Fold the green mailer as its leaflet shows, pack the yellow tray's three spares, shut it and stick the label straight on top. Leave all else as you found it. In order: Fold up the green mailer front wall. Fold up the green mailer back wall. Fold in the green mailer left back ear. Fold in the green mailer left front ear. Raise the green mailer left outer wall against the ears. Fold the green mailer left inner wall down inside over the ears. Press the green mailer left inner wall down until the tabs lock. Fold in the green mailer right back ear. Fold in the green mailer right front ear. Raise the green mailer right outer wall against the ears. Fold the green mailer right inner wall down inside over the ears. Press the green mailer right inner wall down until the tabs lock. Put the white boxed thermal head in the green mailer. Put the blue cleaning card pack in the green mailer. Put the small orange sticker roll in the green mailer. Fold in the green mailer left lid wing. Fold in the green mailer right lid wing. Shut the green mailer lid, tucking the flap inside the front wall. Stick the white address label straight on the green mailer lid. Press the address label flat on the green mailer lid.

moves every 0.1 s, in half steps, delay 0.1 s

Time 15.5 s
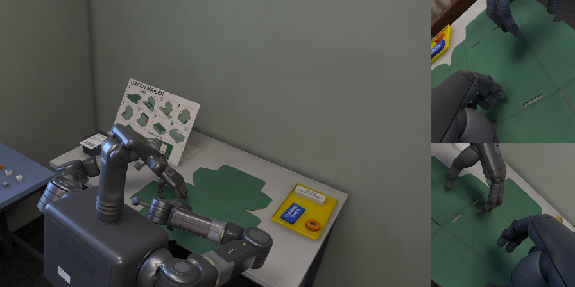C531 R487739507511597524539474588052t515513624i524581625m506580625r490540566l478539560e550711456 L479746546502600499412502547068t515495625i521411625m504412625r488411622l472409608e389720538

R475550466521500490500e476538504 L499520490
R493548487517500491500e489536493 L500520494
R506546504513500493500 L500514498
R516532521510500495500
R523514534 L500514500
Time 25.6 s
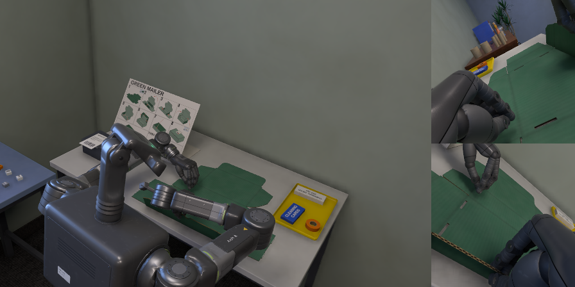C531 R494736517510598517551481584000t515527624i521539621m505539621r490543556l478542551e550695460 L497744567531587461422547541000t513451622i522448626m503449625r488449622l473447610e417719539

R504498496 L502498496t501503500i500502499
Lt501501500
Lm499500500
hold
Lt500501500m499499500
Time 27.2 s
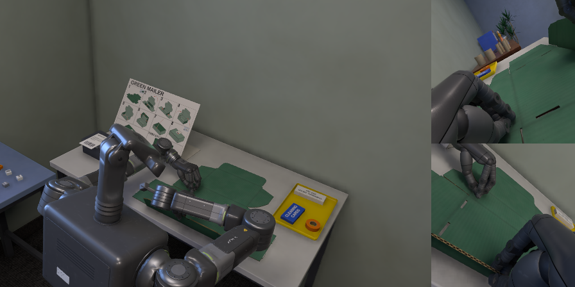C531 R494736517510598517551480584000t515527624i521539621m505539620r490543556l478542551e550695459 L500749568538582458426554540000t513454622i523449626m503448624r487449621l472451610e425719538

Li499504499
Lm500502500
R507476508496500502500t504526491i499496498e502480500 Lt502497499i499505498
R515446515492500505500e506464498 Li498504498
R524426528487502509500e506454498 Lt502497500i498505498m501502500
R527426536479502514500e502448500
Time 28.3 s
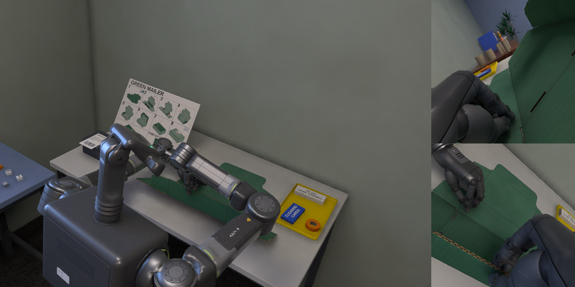C531 R501715528496600494552507585000t515527624i522540621m505539620r490543556l478542551e550679459 L500749568538582458426554540000t513452623i522449626m504448625r487448622l473451610e425718538

R541454567477502514500
R541464569479500514500i497494497
R539472567479502512500e435466535
R537480563481502512500e424458534
R532482556487502509500e418458534
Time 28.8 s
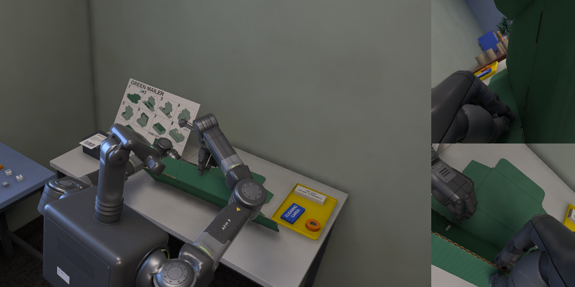C531 R510705543484595474550531581000t514527624i521540622m505540621r490543556l478542551e538673467 L500749569538583458426554540000t513452623i522449626m504447625r487449622l473451610e425718538

R526486546490502507500e412470533
R519492533494502504500
R512496521496502502500
R507498513498502500500
Ri499495497
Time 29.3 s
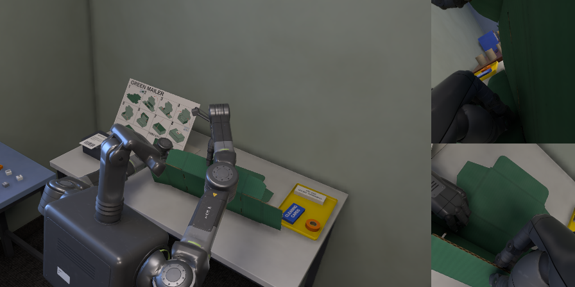C531 R516703553477591465547542578000t514527624i520540622m505540621r490543556l478542551e519667474 L500749569538582458426554540000t513452623i522449626m504447625r487449622l473451610e425719538

hold
hold
Rt506526491i500497498
hold
R500500502i501498499
hold
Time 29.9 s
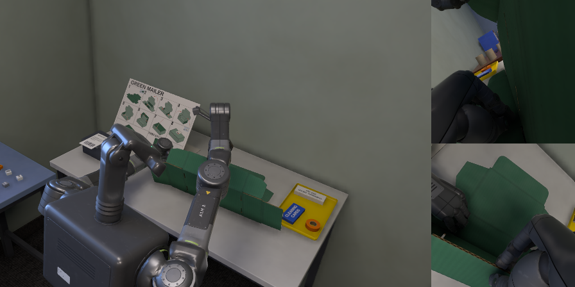C531 R516702554477591464547542577000t514526624i519539621m505540621r490543556l478542551e515666475 L500749569538583458426554540000t513452623i522449626m504447625r487449622l473451610e425719538

hold
R500500500500500498500i498495497m497484486
hold
hold
hold
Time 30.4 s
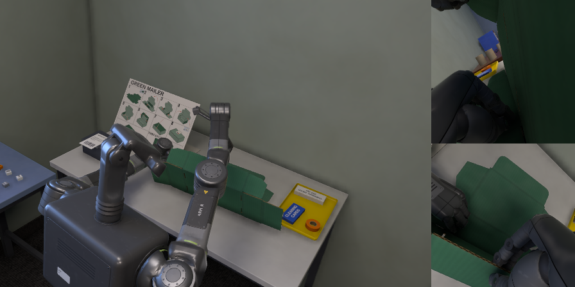C531 R516702554478591464547542577000t515527623i522540622m505540621r490543556l478542551e513666476 L500749569538582458426554540000t513452622i522449626m504447625r487449622l473451610e425719538

R494500496504502498500
R489502485506502496500
R486502477508502495500
R484504473508502495500
R482504475508502495500e554496474
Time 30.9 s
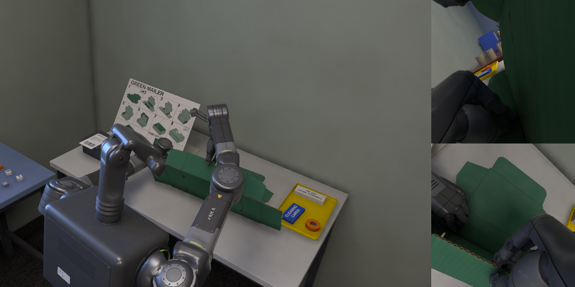C531 R515702551480592467548538579000t514527623i522540621m505540621r490543556l478542551e525667472 L500749569538582458426554540000t513452622i522449626m504447625r487448622l473451610e424719538

R482506475508502495500e543494481
R480508469510502493500t507525492i497494497e544496477
R470514454513502491500e558502465
R461520439519502488500e563498459
R457528431523500486500i498495498e559498457
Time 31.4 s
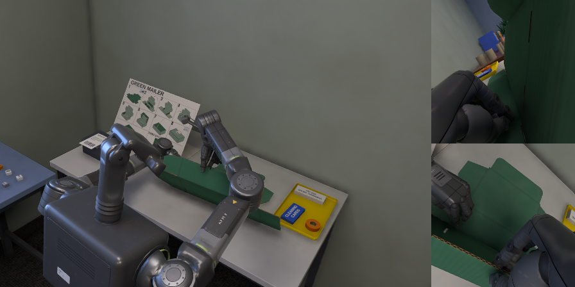C531 R511704544485595474550530581000t514527623i521539621m505540621r490543556l478542551e538666466 L500749569538582458426554540000t513452622i522449626m504447625r487448622l473451610e424719538

R456536429525500486500
R459544431525502486500
R463552437523502486500i497495497
R465560442519502486500
R472558452517500491500
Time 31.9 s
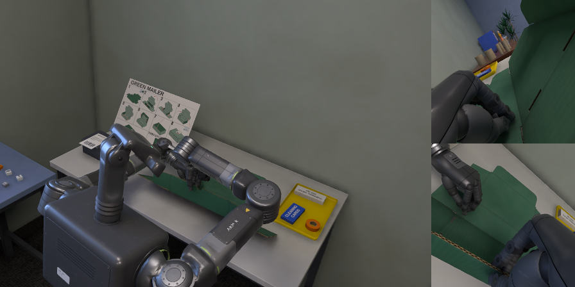C531 R501714528497600496552505585000t515527624i522539621m505539620r490543556l478542551e550667457 L500749569538582458426554540000t513452622i522449626m504446625r487447622l473451610e425718538

R484538469
R495516486504502498500
hold
hold
Rt506523493m498487489 L500514494500500506500
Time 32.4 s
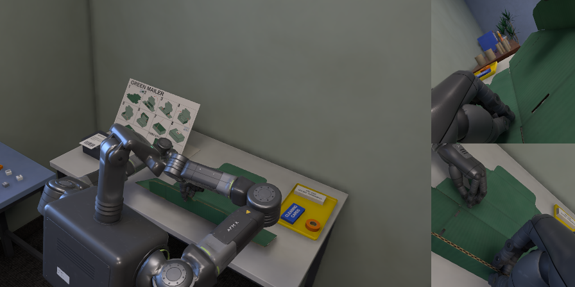C531 R498720523501600502553498585000t515527624i522539621m505539620r490543556l478542551e551669457 L500749568538582458426554540000t513452622i522449626m504446625r487447622l473451610e425718538

R502502498498500502500t503511498i499498499m499494496 L498504496501500508500t503501500i499500500m500501499r500500499l499497500
Rt500499500i500501500m500501500 L498492496501500508500t502511502i500494501m500494500r500494500l498487501
R500500498500500500500 L494480498503498508500t502518502i501486500m500488500r500490500l499483500
Rt500499500i500501501m500502500 L486468503505496508500t502519502i500487500r500487500l500481500
Rt500499500i501502501m500502500 L479460508507494508500t501515501i499488500m500491500r500490500l501490499
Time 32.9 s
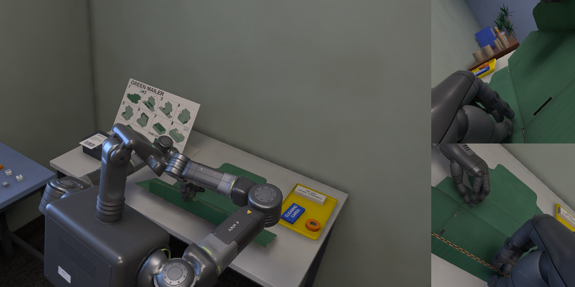C531 R498721523501600501553499585001t515524624i522540621m505541620r490543556l478542551e551670457 L500747569534585459424550541008t514464624i522442627m504439625r487440622l471438610e423719539

R500498496t500497500i501504501m500504500 L467458517511490507500i499493499l501495499e455486514
Rt500494500i503516502m501518503r500498503l501498502 L458460525515486509500t500503500r500497500
Rt500496500i502520502m501519503r500499503l500499502 L446466530517484513500
Rt500500501i503519503m501518504r500498506l501498505 L442472533519482515500
Rt500504500i500512501r500499504l500500504 L440478535521482518500
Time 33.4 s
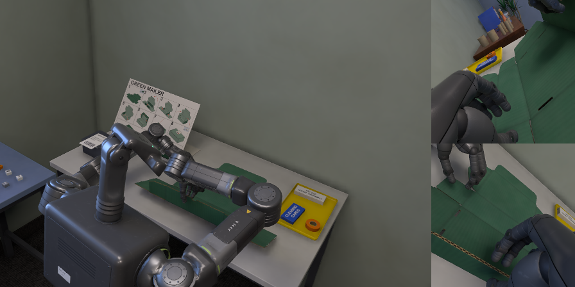C531 R498721523501600501552498585023t515520624i525557624m506558623r490542559l478540553e551669457 L489738575530591472416539537026t515474624i521433625m504433625r487432622l472430609e411716541

Rt500505500i499506501m500505502l500499503 L442482535522482520500
R502496498t500506500r500500502l500500502 L452486530517486519500
R502490498t500505500r500500502 L465490521513488515500
R502460498m500501500r500500502l501500502e498474494 L481494510
R500436496r500500502 L494498502504498502500
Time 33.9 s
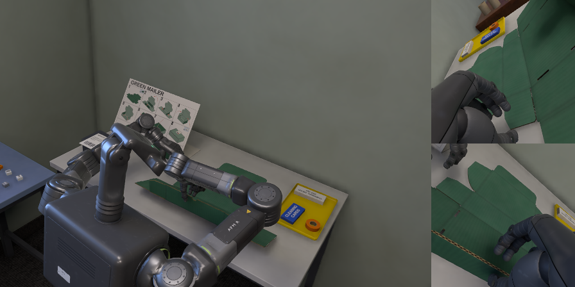C531 R498720523501600501552498585024t515526624i524566625m506565625r490541563l478540558e551669456 L477735584518598490407521530026t515474624i521433625m504433625r487432622l472430609e399712543

R500446496r500500502 L500498498
R500476498l500500501
hold
hold
R500500496
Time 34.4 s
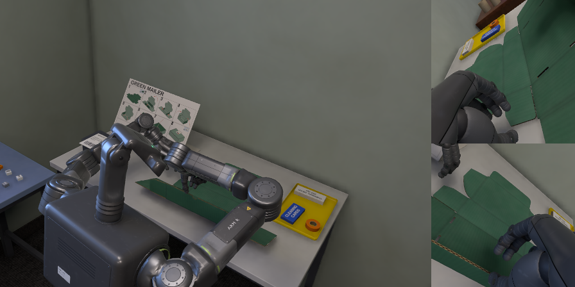C531 R498711523501600501553498585023t515528624i524566625m506566625r490541566l478539559e550664455 L477735584519598491407521530026t515474624i521433625m504433625r487432622l472430609e398712543

R502500502502492500500t500505500i500495500m500495500
R507502513504478498500
R512508525504470498500i500495500m500495500
R515514533506472498500t500504500i500495500m500495500
R513536537506482498500t500504500i500495500m500495500
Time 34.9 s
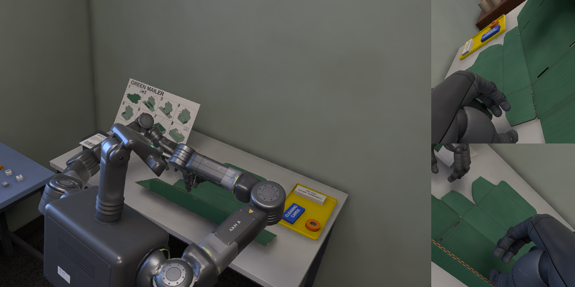C531 R500712527502600503540496592013t515532624i524561625m506561625r490541566l478539559e552666454 L477735584519598491407521530026t515474624i521433625m504433625r487432622l472430609e398712543

R511564539508492497500t500504500i500495500m500495500
R506590530508498497500t500504500i500494500m500494500e497550516
R501600512512500497500t500504500i500494500m500495500e503556510
R496594494514500495500t500504500m500495500e501552508 L498498498500500502500
R493574487516500495500t500504500e502546504 L496500502
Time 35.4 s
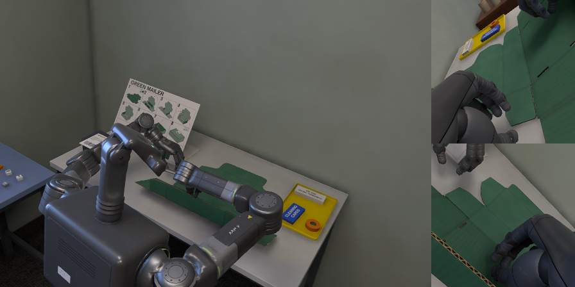C531 R501732534504599511534489593000t515538624i524552626m506552626r490541566l478539559e553676456 L477735584519598491407521530026t515474624i521433625m504433625r487432622l472430609e398712543

R493548487514500495500t499504500 L489504515502496506500
R493532488514500497500t500507498i499496499m500496498 L477514536505490512500
R495520492512500497500t501517493i497491496m499492495r500500497l501500498 L466520555507484517500
R497514492512500497500 L461524565510482519500
R499514492510500495500t501508497i499495498m500496498r500500497l501501497 L461524563510482519500
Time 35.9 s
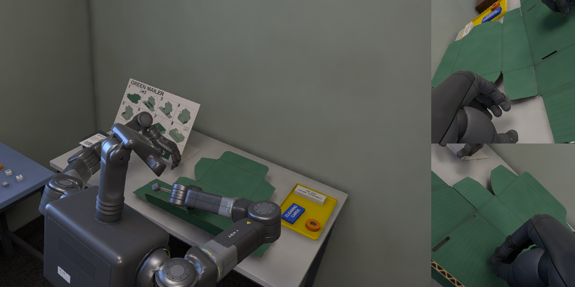C531 R500742533508597522533477591000t515543624i523550625m506549625r490541564l479539558e554685457 L471739593510599495403511523026t515474624i521433625m504432625r487432622l472430609e399710543

R499512490510500495500t501501500i500498500m500499500r500500497l501501497 L466520555507484517500
R499516492512500495500i500499500 L475514538505490514500
R497522492512500497500t500502499r500500497l500500498 L488506521505494508500
R497530492514500497500t500502499m500499499r500501498e494526504
R497534492514500495500t500503499i499498499r500501500 L500498498
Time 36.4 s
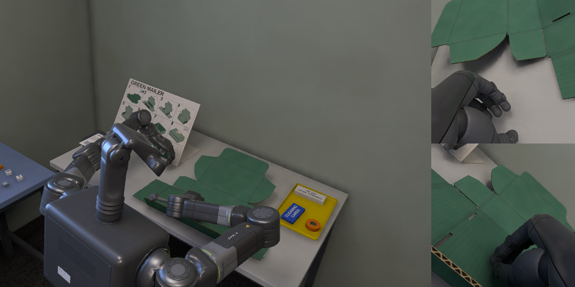C531 R499747532511595531532467589000t515542624i524550626m506550625r490541560l479540555e554690456 L464743604499600500401499514026t515474624i521433625m504432625r487432622l472430609e404705545

R497530492512500495500m500498499
R500528496t502511496i498493497m499493497r500500501l500500501
Rt503519491i496486494m499487493r500500499l501500500
Rt504523487i495484492m499484490r500501498l500501498
Rt504523488r500501497
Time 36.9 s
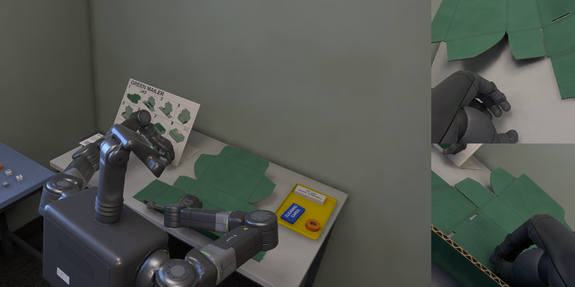C531 R499749531513591538531460586000t515548622i524550625m505551625r490541560l479540555e553693457 L464743604499600500401499514026t515474624i521433625m504432625r487432622l472430609e404705545

Rm499485492
Rt503519490i494490496m499487494r500501498l500501498
Rr499501498 L500494498
Ri494490495 L500494498
Ri494489494
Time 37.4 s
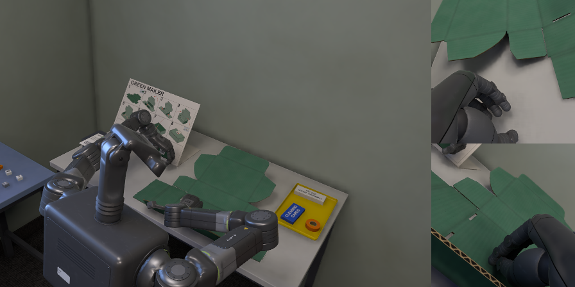C531 R499749531514591538531459586000t517551621i526548625m506549623r490543557l478542551e553693457 L464743604499600500401499514026t515474624i521433625m504432625r487432622l472430609e404705545

Rt502519489 L502496498
Rm498488494
Rt501512494i494493497m499491496r500501498l500501498
Rt499504498i496497499m499495499 Lt508492500i500492500m500507500r500507500l500507500
Rt497495501i498500501m498499502r500501498 Lt513480496i500487501m500512495r500512496l500511498
Rt496493501i499498500m498501502r500500501l501499501 Lt513472488i499487501m501512495r500512496l501511498
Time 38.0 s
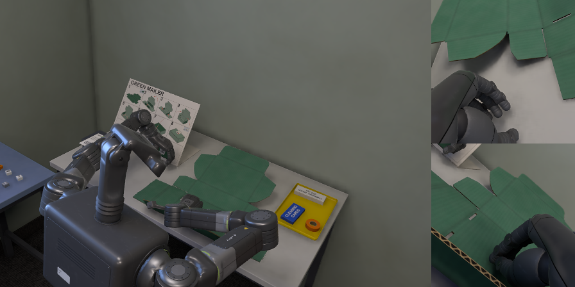C531 R499749532514591538531459586000t517551621i525551626m507549623r490544555l478543549e553693457 L464743604499600500401499514023t519470625i521429626m504436625r487435622l472434609e404705545

Rt497493501i500499500m499501502r500499503l501498503 Lt510472486i500487500m501512494r501512495l503510497
Rr500498504l501498504 Lt506474483i501487500m501511494r502511494l504509497
Rm499501502r500498504 Lt503478481i502487499m500511493r502511494l503509496
Rt498494501i500501500l501499502 Lt501481482i502487498m500510492r501510493l503509496
Lt500485485i502487497m500509492r501510493l503509495
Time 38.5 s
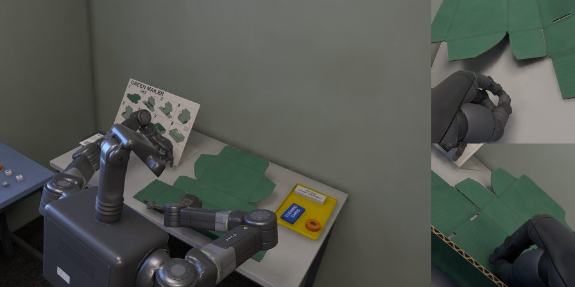C531 R499749532514591538531459586000t515548620i525550626m505549623r490542559l478541553e553693457 L464743604499600500401499514000t532430602i522407626m505455615r489454613l476450604e404705545

Ri501501500m499502503r500500501l501500501 Lt500490492i501487497m500509492r501509492l503508495
Ri501502501l500500501 Li501487496m500508491r501509492l503508494
Rt498495501 Lt500498500i501487495m500508491r501508492l503507494
Ri501503501 Lt499500500i501488495m500507491r501508491l505506493
Lt503500495i501488494m500507490r501507491l508505493
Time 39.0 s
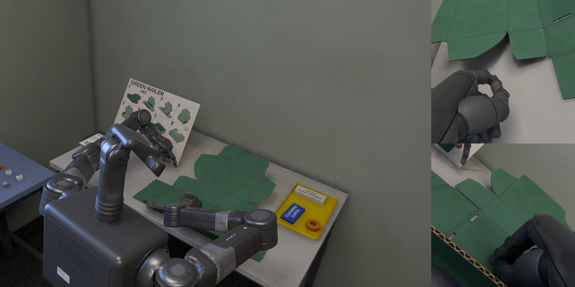C531 R498749532513591538531459586000t515547620i525549625m504549623r490542560l478540555e553693457 L464743604499600500401499514000t532417592i524387620m505468601r490468601l479466594e404705545

Rt498495501 Lt503500495i501488493m500505491r501506491l508504492
Rt498495501 Lt503500497i501490493m501503493r501506490l507503493
Rm499503503 Lt499500500i501490493m501501495r501504492
L502500500t497500500i501490492m500500496r500503493l506501495
Rt499502500i499498499m500500501 Lt497500500i501490492m500499496r500501494l506500495
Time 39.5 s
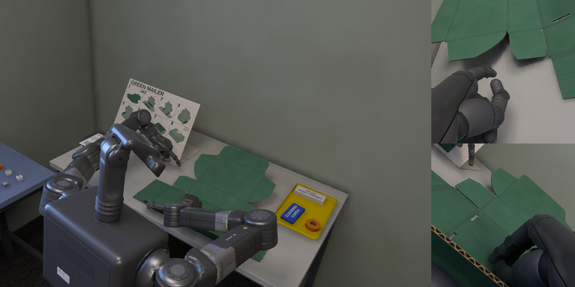C531 R498749532513591538531459586000t514544620i526551626m504549623r490542560l478540555e553693457 L464743604499600500401499514000t534417587i525370610m506474589r492476589l482471586e404705545

Rt501513496i497492497m500494498 Li501492493m500499497l506500495
Rt503523490i495487494m500488495r500500499l501500499 Li501493493m500499496r499501495l505500495
Rt503522490m500488495r500501497l501501498 Lm500499496r499501495l505500495
Ri495490495 Li500496495m500499496r499500495l505500495
Rt501521490r500501497l500501498 L500516500499498492500m500499496r499500496l505500495e492506499
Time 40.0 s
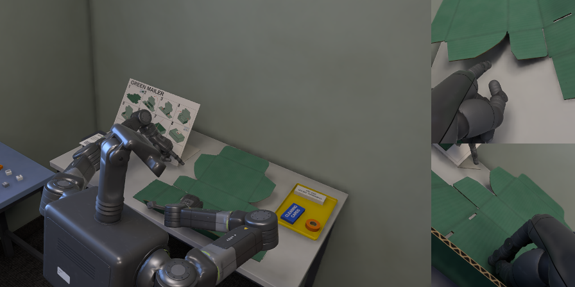C531 R499749531514591538531459586000t517548620i526547625m508549623r490542559l479541553e553693457 L465743604499600500401499514000t532417587i527358599m506473583r493477582l482471581e404705545

Rl500501498 L504546506496496476500m500499496r499499496l504500495
Rr500501498 L513566509495494466500m500499496r499499496l504500495
Rt501521490i493489494m497488494 L529564506495494464500m500498497r499499497l504500495
Rt501517491i494491496m497490496r500501498l500500499 L548540498498496472500m500498497r499499497l504500495
Rt500509495i496494498m496494498r500501498l500501498 L565514489499498482500m500498497r499499497l503500495
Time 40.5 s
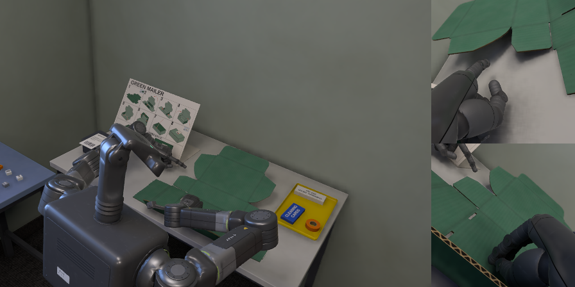C531 R499749531514591538531459586000t517550621i526548625m507550624r490543556l478542551e553693457 L469755605521598497403521510000t532417587i526356597m506471577r493475576l482472577e404712543

Rt500499499i499498500m499497500 L575496482m500498497r499498497
Rt499493501i500501500m499500502l500501499 L575488478502500496500m500498497r499498497l503500496
Rm500501502r500499502l500499502 L564486477m500498497r499498497l502500495
Rt499495501r500498504l501498504 L556484474m500498497r499498497
Rr500498504l501498504 L550480470500504500500i501500499m500498497r499498497l501500496
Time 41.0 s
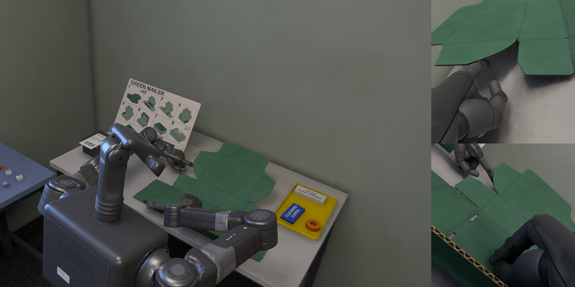C531 R499749532514591538531459586000t515547620i525548625m504549623r490543555l478542550e553693457 L486754601527596498404527510000t532417587i526357597m506467572r492473570l482472571e411715542

Rt501506498i499497499m500496500r500499504l501499503 L547474464500510500500m500498497r499498498l501499497
Rt503517492i497491496m500491496r500500501 L536474467500510500500i502499498m500498497r499498498l501499497
Rt503522489i496489494m500488494r499501499l500500499 L519484481m500498497r499498498l501498497
Rt503520490r499501498l500501498 Lm500498497r499498498l501498497
Rt503514493i494490495m501491496r500501497 Li499502503m500497498r500498498l501498497
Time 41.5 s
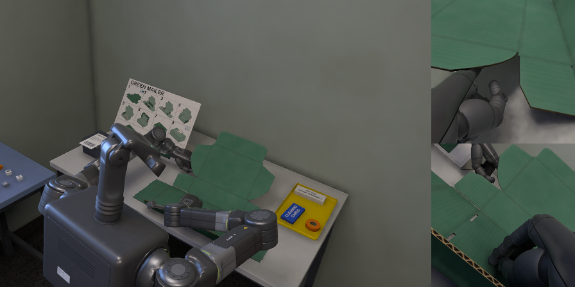C531 R499749532513591538531459586000t516555617i527547625m505546622r490542558l478541553e553693457 L494750595527596496405527514000t532417587i528356595m506464567r491470565l481471566e414715541

Li497503505m500497498r500497498l501499497
Rt500513493l500500499 L500496494500502500500i496503505m500497498r500497498l501499497
Rt500513493m498492496 L496488478500508494500r499497498l501499497e480504502
Rt499510495i494490496m498494498r499501498l500501499 L491478459497516488500i499499499r499498498l501498497
Rt497502498i496494498m498497500l500501498 L482468451497524488500i501496495r499498498l500498497
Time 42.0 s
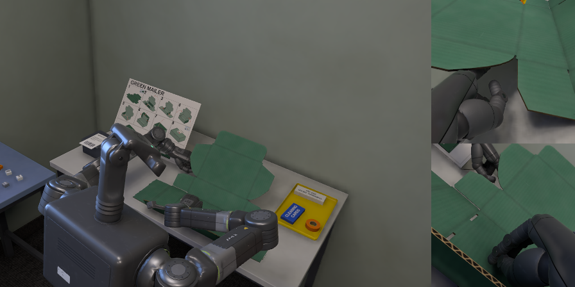C531 R499749532513591538531459586000t518556618i527548625m506545621r490543556l478542551e553693457 L494749592529595494406530517000t532417587i524359600m506460564r491466562l481469562e413716541

Rt498494502i497498500m499501503r500501498 L478462454497532490500i504496496r499497498
Rt498488504i499502501m500505504r500501499 L477464460500536496500i506497496r499497498l500498498
Rr500499502l501499502 L477472464502536502500i506497496l500498498
Rt497490503r500498503l501498503 L477478468507534510500i505497495l500498498
Rr500498504l501498504 L478480474509530517500i502497495l500498498
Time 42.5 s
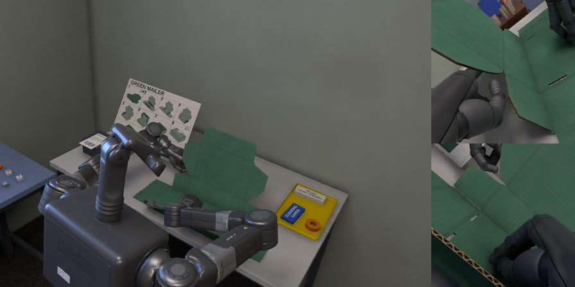C531 R499749532513591538531460586000t516553618i526550626m505544621r490543555l478542550e553693457 L488742582530594486415534542000t532417587i529354594m506460564r490462559l480466558e409715542

Ri500499500r500499503l501499503 L480482479514528523500i500497495l500498498
Ri501500500r500499503 L483486481516526525500i498496495l500498498
Rt496490503m500505505 L485490483518522527500i499497495l500498498
Rl500500501 L485492483520518527500i501497495
Rt496490502i500501500 L486494481522514526500i504502503l500499499
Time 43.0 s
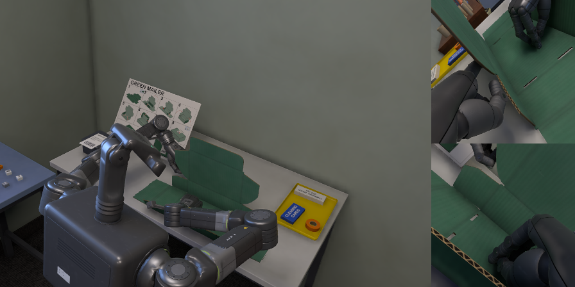C531 R499749532514591538531460586000t516552618i527550626m505544621r490541560l479540554e553693457 L483738578509599493422511561000t532417587i524349587m506460564r490462559l479463555e412709544

Rm499505505 L484496477524512528500i506508511
Rt495491502i501502500 L484498473526508528500i509508512
Rt495491503i501502501 L482500471526506528500i509509511
L484504471524504526500i507510511e480492502
L486506475520502521500i502509510
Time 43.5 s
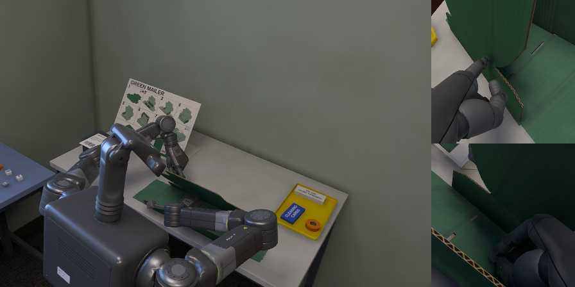C531 R499749532514591538531460586000t516550617i527551626m504544621r490541560l478540555e553693457 L478738573486598513427480566000t532417587i531355594m506460564r490462559l479462555e409706544

L491506483511500513500i497509510
Rm499505505 Li496508509
Li497508509
Li501506507
Rt496492502 Li504505505
Li508501501
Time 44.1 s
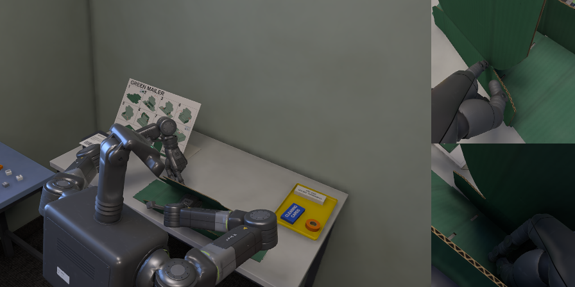C531 R499749531514591538531459586000t516549618i528551626m504545622r490541560l478540555e553693457 L476737571480596518428473564000t532417587i523356597m506460564r490462559l479462555e407705545

Li510498497
Ri500499500 Li510499497
Rm499506505 Li510498496
Ri499499500 L506500506500502498500i510498495
L514494525491496489500
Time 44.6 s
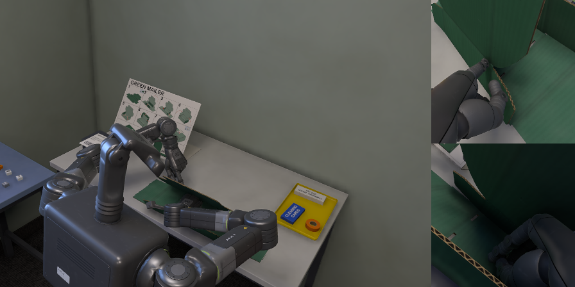C531 R499749532514591538531459586000t516548617i528551626m504544621r490541560l478540555e553693457 L476738571479596518428473563000t532417587i526354594m506460564r490462559l479462555e407706545

L519494539482490479500i509497495
L517496537482484475500i503497495
L510508529484478477500i496496495
L508518521486474477500i491496495
L507530517486472477500i491496495
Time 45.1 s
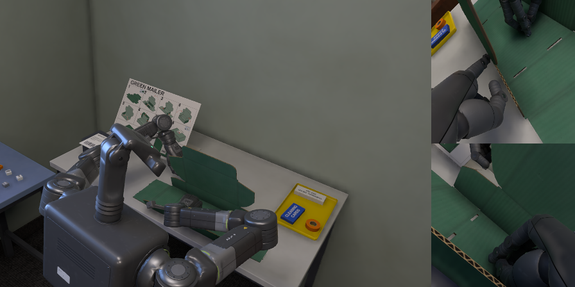C531 R499749532514591538531460586000t516547618i527551626m504544621r490541560l478540555e553693457 L479738578493600505418492557000t532417587i533352591m506460564r490462559l479462555e409707544

L507536515488472475500i490498497
L503538516492472481500t499501500i495503504
Ri500499500 L499544516495472490500t499504502i500507510
L487546517500474504500t499508506i508508512
L465546521505478516500t500507506i509509511
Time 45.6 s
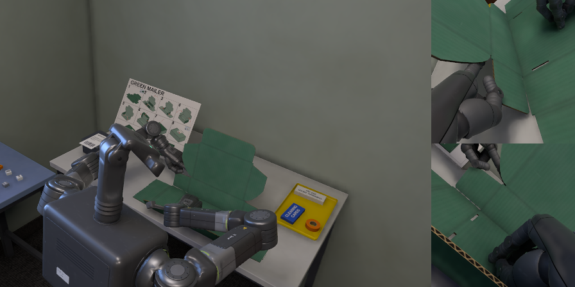C531 R499749531514591538531460586000t516547618i527551626m504545622r490541560l478540555e553693457 L481745583512599495407513533000t530413576i522354593m506460564r490462559l479462555e403714542

Ri499499500 L443538518508480521500t501508507i509508508
L423516516510482523500t502507505i509505505
L427516510508486521500t501506505e444488496
L456510503t501501503
Lt500495500i498497497
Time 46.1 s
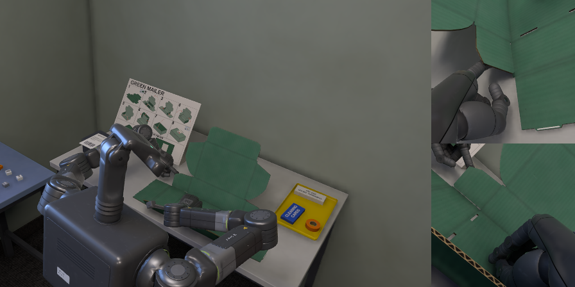C531 R499749531514591538531460586000t515547618i526550626m504545622r490541560l478540555e553693457 L466752587497600500402497518000t532424586i532360600m506460564r490462559l479462555e392714541

L502496498500502502500t499494499i495497496
Lt499495500i491495494
Li491496495
Rt497494501 L502498498i497499499
Lt500499501i502501502
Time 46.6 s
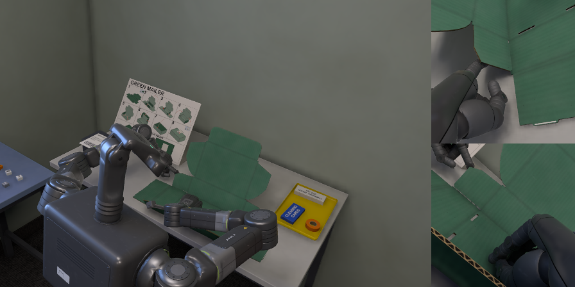C531 R499749531514591538531460586000t515547618i526550626m504545622r490541560l478540555e553693457 L465751587496600501402496519000t531417586i523355594m506460564r490462559l479462555e391713541

Rm498506505
Li506503503
Li506503504
L493494488502500504500i506503502
L475480468503500512500i502501501
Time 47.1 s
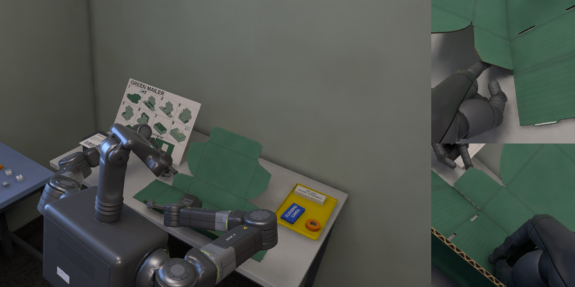C531 R499749531513591538531460586000t515545617i526550626m504544621r490541560l478540555e553693457 L466751587496600501402496519000t531417587i529358598m506460564r490462559l479462555e391713541

L464468445503500518500i498496495
Ri500499500 L470462426i494495494
L494466418i491495494
L524470420i492498496
Rt497496502i499499500m499506505 L551476430i496500499
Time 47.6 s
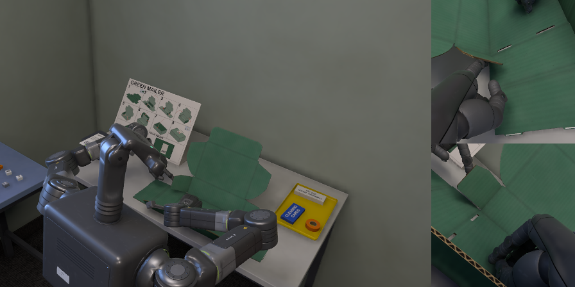C531 R499749531514591538531460586000t515545617i526549625m504544622r490541560l478540555e553693457 L460745574488599503402487518000t531417587i524355594m506460564r490462559l479462555e381711539

L574486448i503501501
L575496464i509502503
L546500478i509503504
L503500490i509504505
L456496507i508504505
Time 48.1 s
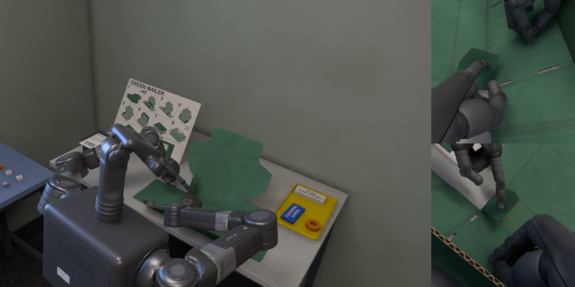C531 R499749531513592538531460586000t515545618i526549625m504545622r490541560l478540555e553693457 L474742562487599502403487518000t531417587i528358598m506460564r490462559l479462555e389713541

L439494519i505503504
L457494515i499498499
Li494496495
hold
Li494496495
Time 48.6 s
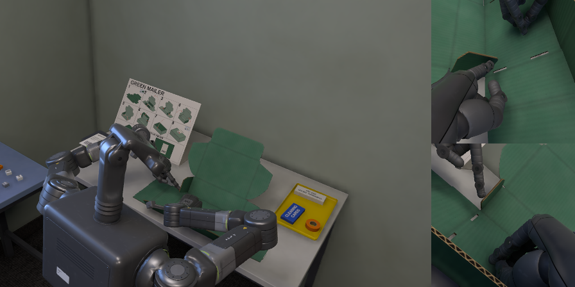C531 R499749531514591538531460586000t515545618i526549625m504545622r490541560l478540555e553693457 L465741565488599502402488518000t531417587i529360601m506460564r490462559l479462555e382712539

Li494496495
Li497496495
L500500500i501496496
Li505496496
Li507497496
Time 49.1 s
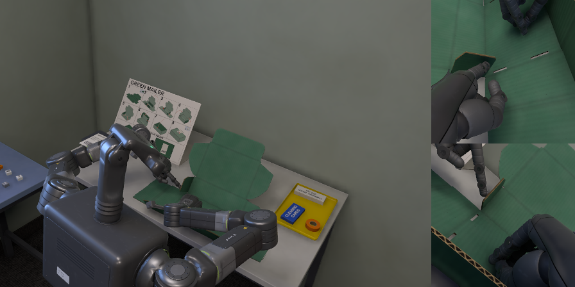C531 R499749531514591538531460586000t515545618i526549625m504545622r490541560l478540555e553693457 L465741565488599502402488518000t531417587i524357598m506460564r490462559l479462555e382712539

Li508497496
Rm498506505 Li506497496
Li501497495
Li495496495
Li494496495
